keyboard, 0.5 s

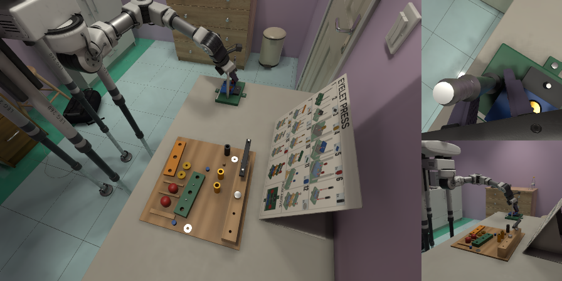R 84 585 800, 45 87 23, 45 0 -89, 30. Base. Camera 639, -4 81 59, 100 5 0

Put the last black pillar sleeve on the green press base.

> r49
